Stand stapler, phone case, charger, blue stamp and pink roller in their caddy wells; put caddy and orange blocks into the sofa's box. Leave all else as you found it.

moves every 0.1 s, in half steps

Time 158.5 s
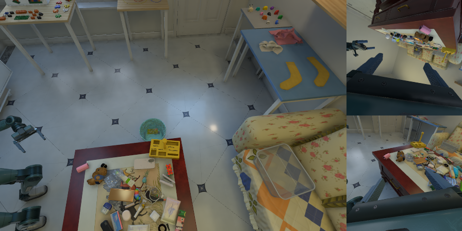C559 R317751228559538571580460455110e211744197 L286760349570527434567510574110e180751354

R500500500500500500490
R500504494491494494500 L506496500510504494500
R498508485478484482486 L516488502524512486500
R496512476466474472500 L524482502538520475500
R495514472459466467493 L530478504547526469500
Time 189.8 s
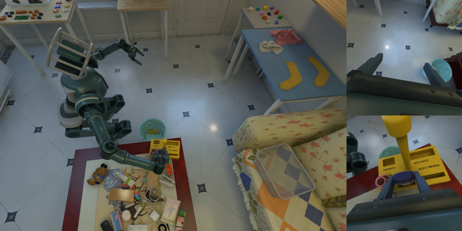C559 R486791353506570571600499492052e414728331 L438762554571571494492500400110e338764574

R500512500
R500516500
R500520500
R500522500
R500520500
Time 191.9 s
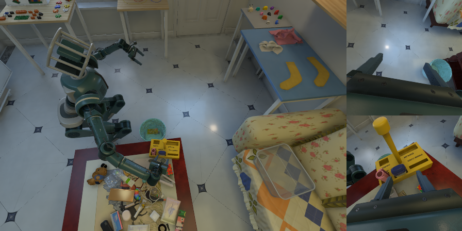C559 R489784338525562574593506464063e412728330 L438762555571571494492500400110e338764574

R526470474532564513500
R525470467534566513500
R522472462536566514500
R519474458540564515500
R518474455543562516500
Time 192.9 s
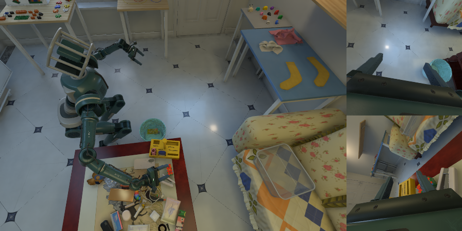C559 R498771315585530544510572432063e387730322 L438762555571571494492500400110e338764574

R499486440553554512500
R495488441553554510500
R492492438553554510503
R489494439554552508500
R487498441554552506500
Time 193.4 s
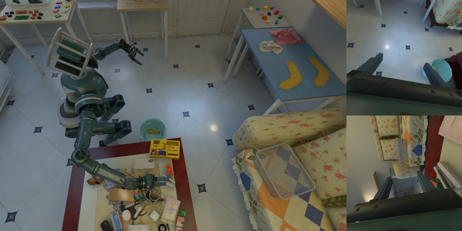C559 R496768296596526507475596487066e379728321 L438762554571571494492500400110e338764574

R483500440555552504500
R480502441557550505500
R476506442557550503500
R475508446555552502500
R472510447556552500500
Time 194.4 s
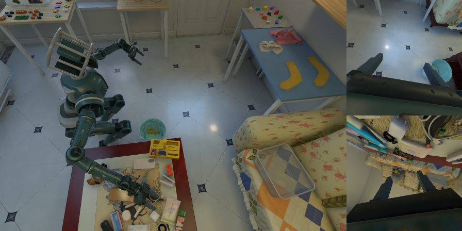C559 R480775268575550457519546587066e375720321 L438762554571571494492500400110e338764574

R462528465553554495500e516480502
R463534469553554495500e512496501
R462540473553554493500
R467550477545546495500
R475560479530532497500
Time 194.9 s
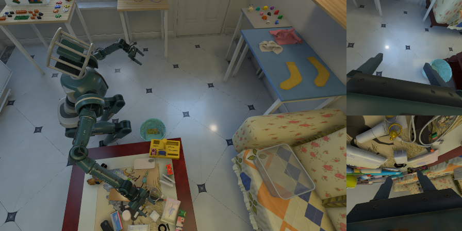C559 R471785261557567454558507581066e379719321 L438762555571571494492500400110e338764574

R484550483517518498500
R494524490
R499504498
hold
hold
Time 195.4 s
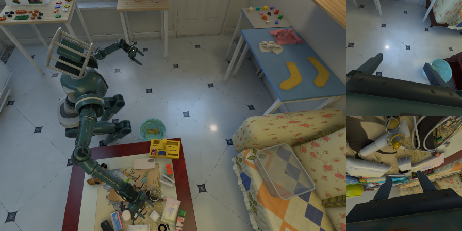C559 R469792259554571454564500577066e382721321 L438762555571571494492500400110e338764574

R512520493500502500500
R524540488
R526544488500502500500
R520538489
R512534493499502502500
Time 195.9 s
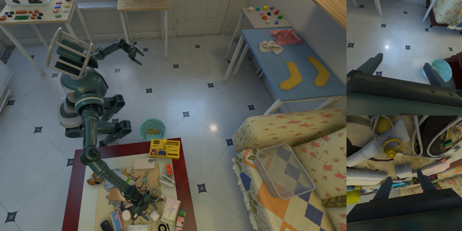C559 R474801256553571454566500575066e392726323 L438762554571571494492500400110e338764574

R507528496
R503526497
R503524497
hold
hold
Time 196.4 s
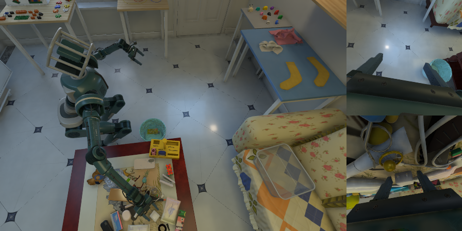C559 R475807255553571453566500575066e398729324 L438762554571571494492500400110e338764574

hold
R500502500500500500462
hold
hold
hold
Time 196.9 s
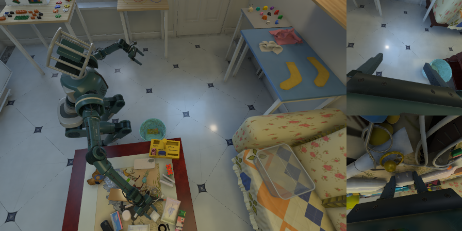C559 R475807255553571453566501575044e398729324 L438762554571571494492500400110e338764574

hold
hold
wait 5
Re504494501
hold
Re508492502 Le498498501
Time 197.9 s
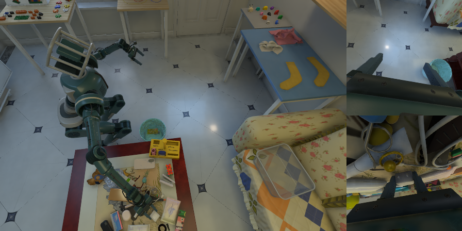C559 R475807256553571453566500575043e399728324 L438762555571571494492500400110e338763574

hold
R498486501
R497458503e477470494 Le499500502
R491438512
R484434531498498501500
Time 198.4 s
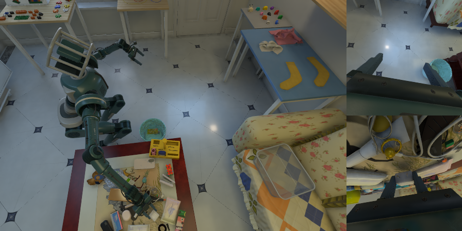C559 R474800257552571453566501575043e395722323 L438762554571571494492501400110e338763575

R482438547495496503500
R478442558492494508500
R477442571488488513500
R476442583483484518500
R478444593477480523500
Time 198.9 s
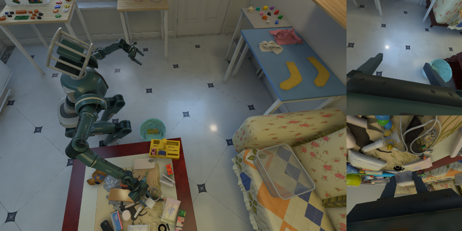C559 R469784271550571451560512579043e383702325 L438762555571571494492501400110e338763575

R479448602474476528500
R484454609470474536500e481456518
R491460613469472539500
R495466614470468544500
R498472617470466550500
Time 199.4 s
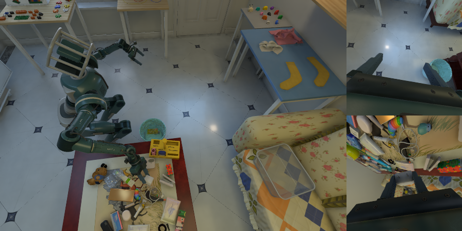C559 R464770304541570442525553581043e380690330 L438762554571571494492501400110e338763575

R504480619469466554500
R506488619471464554500
R508494618475464557500
R512500613477464558500
R511506594482470551500e581560499
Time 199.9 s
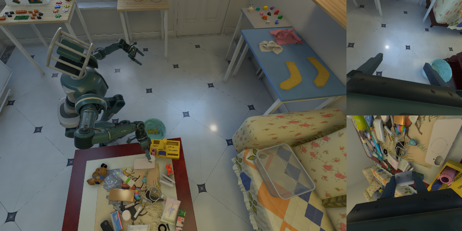C559 R466766336526570434467571562043e399693333 L438762555570571494492501400110e338763575

R510506573488474544500
R510506565489476541500e568516526
R511510567489476543500e576474555
R515514576492472547500e583460578
R518520581492468554500
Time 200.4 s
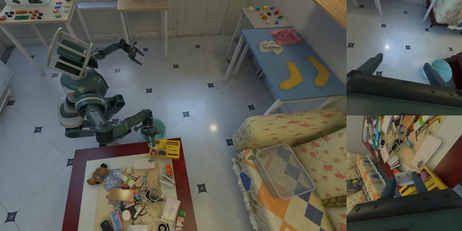C559 R469768355512570430427554542043e419694344 L438762554571571494492501400110e338763575

R520530582495464559500
R520542580498462564500
R518556565500464564500
R516562543502468554500
R509558513503482530500
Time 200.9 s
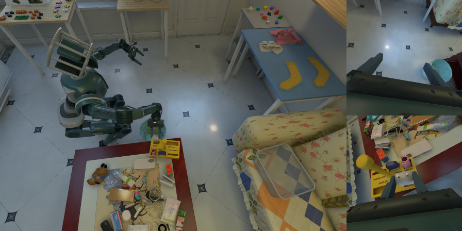C559 R474781374496571429401504511043e439695367 L438762555570571494492501400110e338763575

R504544493502494509500
R501524490
hold
hold
R501506498
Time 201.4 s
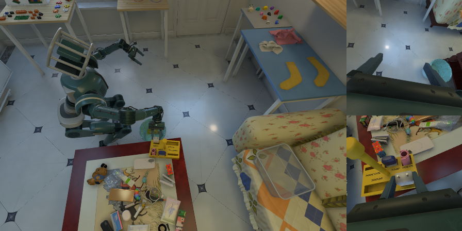C559 R474787373495571430400500508043e441699368 L438762555571571494492500400110e338763575

R499514498
R499516498
R499514498
R498512499
R500510500
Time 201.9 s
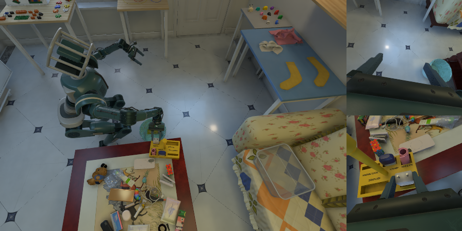C559 R474791372495571430400500508043e442700369 L438762554571571494492500400110e338763575

R500512500
R500516500
R500518500
R500518500
R499520502
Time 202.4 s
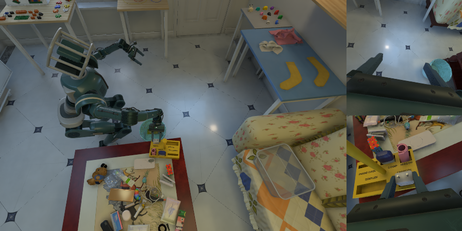C559 R474795372495571430400500508043e444703370 L438762554571571494492500400110e338763575

R499520502
R500512500
hold
hold
R500500500500500500510 L503488542500488506489
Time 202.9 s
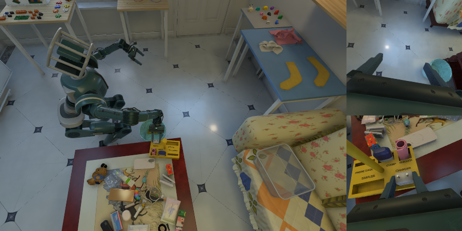C559 R474798373495571430400500508043e444704371 L438762554571571494492500400110e338763575

R501498504 L506474586498476514482
R502484523 L509468601498470516500
R504468547500498500509 L509470600500470516500
R504454557500494500500 L508472597498474516500
R500446554499484502521e495476511 L507474584497478512500
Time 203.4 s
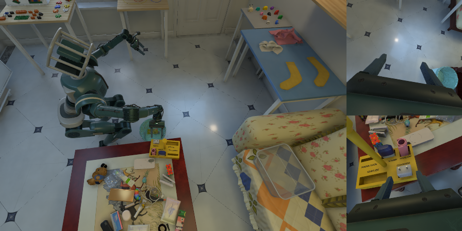C559 R475791381496571430400500506062e445701375 L440755580559580509516500401092e347755578

R498428547498460501500e481460493 L503484550498488506500
R496414540498436501528e467448475 L500494516501496502500
R494408540498424499500e456444464
R494410540496422499521e453454452 L501500498
R495412544496422499500e448464447
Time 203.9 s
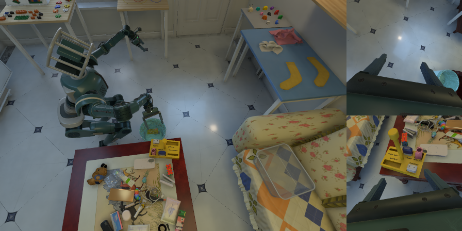C559 R473769393536569438413500450107e436689367 L441753586556582512522500402092e350752578

R492416546496424499500e444470444
R489428551497426497500
R487444548497434497500
R492470531498460499500
hold
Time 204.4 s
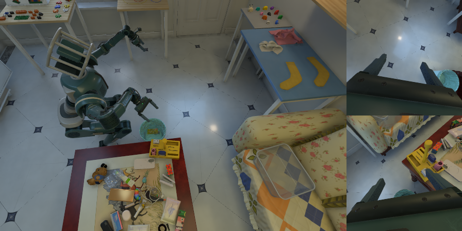C559 R471752404567567467456500410110e423684354 L441753586556582512522500402092e350752578

hold
hold
hold
hold
B501501500
B502505500
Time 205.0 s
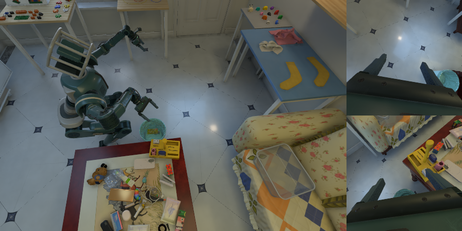C559 R471752405567567469458500409110e423684355 L441753587556582513522500402092e350752578

B505510500
B508515499
B511519499
B513524499
B514528500
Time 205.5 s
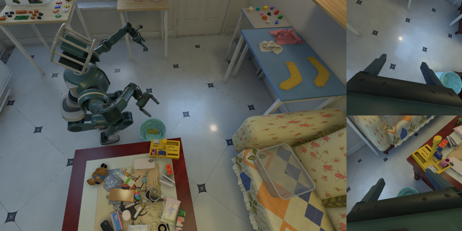C559 R472752416567567468458500409110e424684364 L443753598556582512521500402092e351752588

B516531499
B518533499
B519535499
B519536499
B519536499
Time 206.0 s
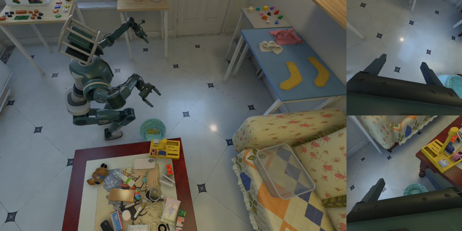C559 R475752437567567468457499410110e427684385 L446753619556582512521500402092e355752609

B519536499
B519535499
B518533499
B516531500
B514528500
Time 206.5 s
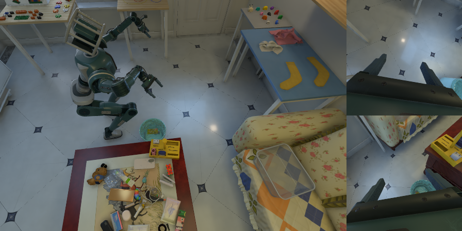C559 R478752457567567468457499410110e430684406 L450753639556582512521500402092e358752630

B513524499
B511520499
B508516500
B505511500
B503505500
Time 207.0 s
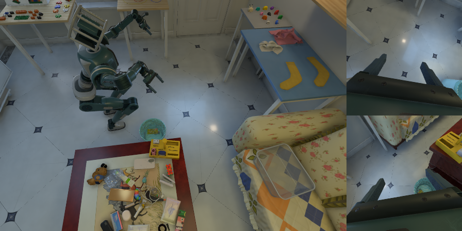C559 R479752467567567468457499410110e431684417 L451753649556582512521500402092e360752641

B502502498
B503502494
B507505488
B511509481
B515512474
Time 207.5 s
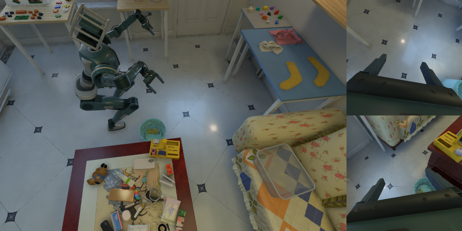C559 R480752465565567465453499412110e430684417 L460753648557582509516500401092e367752644

B519515468
B523517463
B526519457
B529521451
B532524445
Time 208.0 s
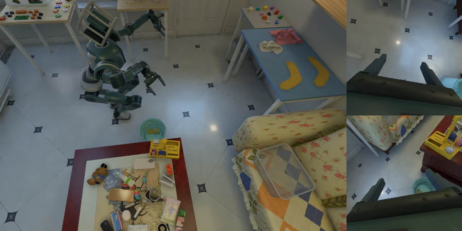C559 R481752459559567455439500420110e424684420 L491753643557582500500500400092e396752654

B535526441
B538527437
B541529433
B543530428
B545531425
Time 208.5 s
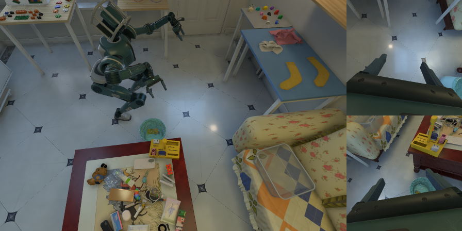C559 R480752449545567441421500438110e416684426 L537753625555582485475500403092e446752659

B547532423
B548534421
B549535418
B550535417
B551534416
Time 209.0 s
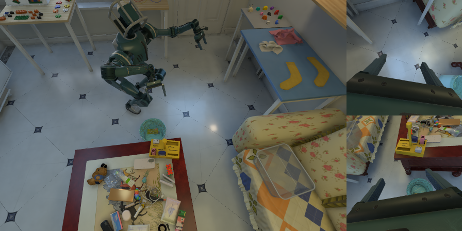C559 R476752439525567430406500465110e408684436 L584753588548582469446500416092e507752649

B551534416
B551535416
B550535417
B549534418
B548534420
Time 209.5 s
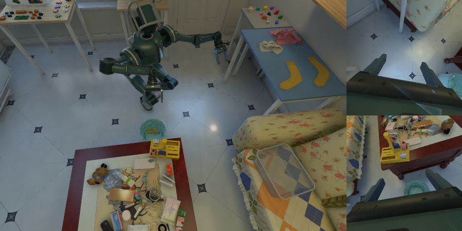C559 R469752429502567426400500497110e403684448 L618753537536582456422500437092e565752619

B547533422
B546532425
B544530428
B541529432
B538527436
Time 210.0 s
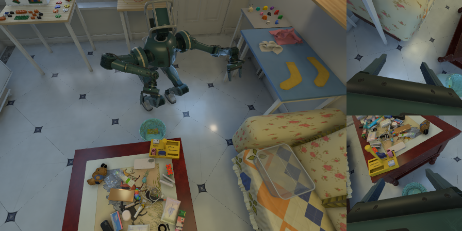C559 R461752423482567428403500524110e402684459 L634753486523582447408500460092e605752578

B535526440
B532524445
B530522450
B527519456
B523517461
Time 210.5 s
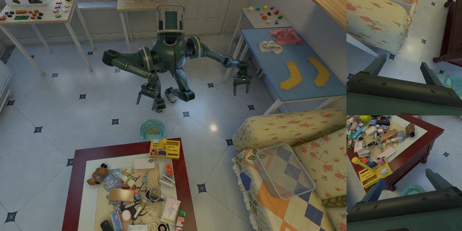C559 R454752420468567433409499543110e404684467 L636753449512582444402500479092e627752542

R499500502 B519515467
B515512473
B511509480
B508506487
B504503493
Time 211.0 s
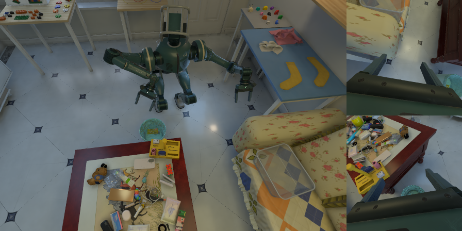C559 R451752419463567436413499550110e405684471 L635753433508582443401500487092e634752525

B501502497
B501503495
B502505490
B503508483
B505511478
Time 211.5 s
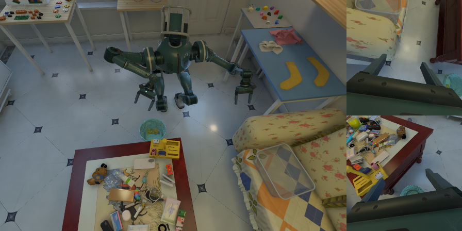C559 R449752421460567437415500553110e405684474 L633753428505582443400500491092e636752520

B506514472
B507517467
B508519462
B509521458
B510523453
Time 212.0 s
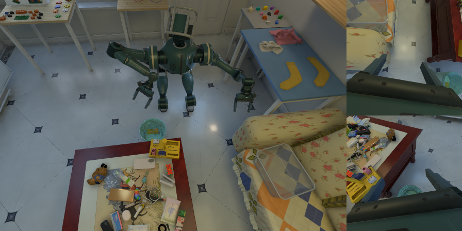C559 R443752428452567444424500565110e407684486 L627753409497582443400500505092e642752502

B511526449
B512528444
B513529440
B514531437
B515533434
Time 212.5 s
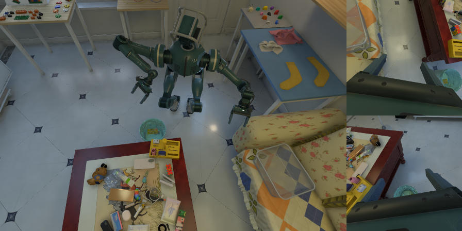C559 R437752440442567454438500578110e414684505 L613753384486582444403500525092e647752469

B516534431
B516535429
B516536427
B517537425
B518537423
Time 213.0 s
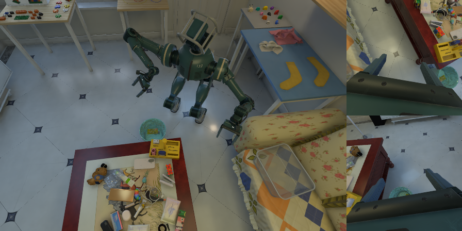C559 R433752459431567474464500593110e428684526 L584753353470582451415500553092e642752428

B518538422
B518538422
B518538422
B517538422
B517538423
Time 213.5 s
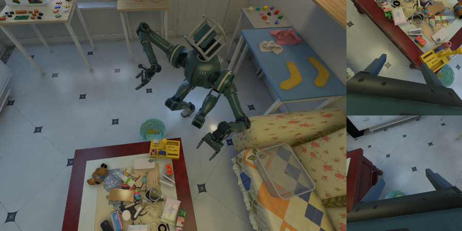C559 R434752478426567496494500600110e450684544 L547753333457582462434500576092e625752387

B517537424
B517536426
B516535428
B516534430
B515533432
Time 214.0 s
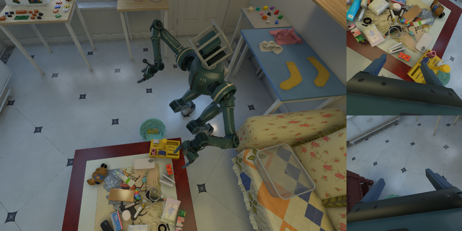C559 R440752495428567516521500598110e474684554 L508753324448582476458500591092e599752355

B514532436
B513530439
B513528443
B512526447
B510524451
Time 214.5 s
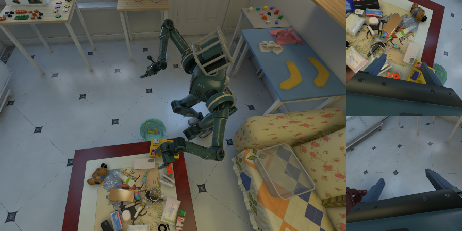C559 R448752507433567532542500591110e494684557 L477753325444582488479500598092e571752335

B509522456
B508520461
B507518465
B506515470
B505512476
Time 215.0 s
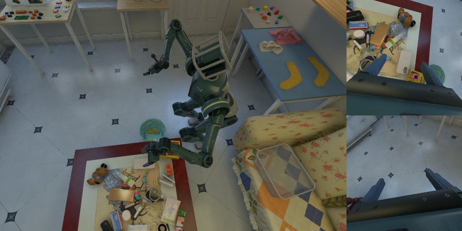C559 R455752513438567540554500584110e508684556 L459753329443582495492500600092e551752325

B504509482
B503506487
B501503493
hold
hold
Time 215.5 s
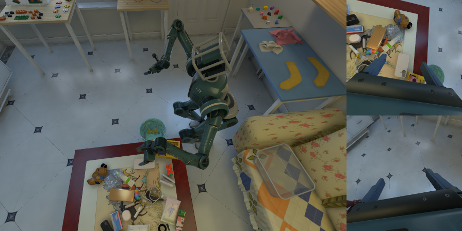C559 R456752515439567542557499582110e512684556 L454753331443582497495500600092e546752323

hold
L488540505
L479582509500498500500
L485602510
L497600512
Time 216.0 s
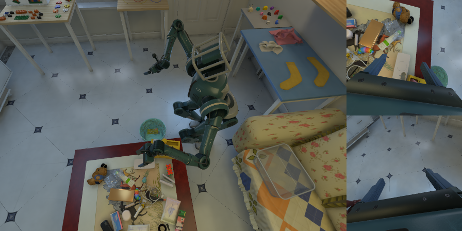C559 R456752515439567542557499582110e512684556 L452770333443582497495500600092e548758325

L503600511
L504598507
L505586505
L503568503
L502538501
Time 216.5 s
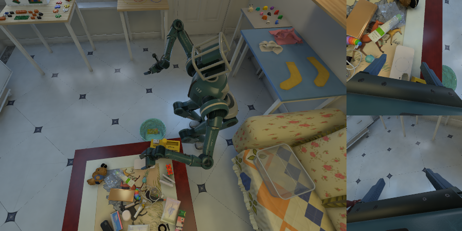C559 R456752515439567542557499582110e512684556 L453792334443582497495500600092e556766327

hold
hold
hold
L489522501
L479544503
L479550503
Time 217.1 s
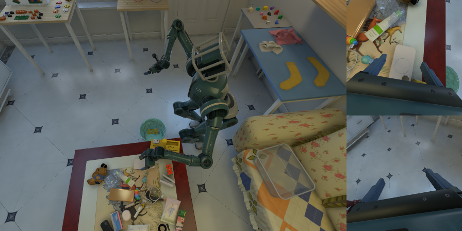C559 R456752515439567542557499582110e512684556 L451798335443582497495500600092e555769329

L483542502
L487536501501500498500
L492530500
L496526501
L500524500
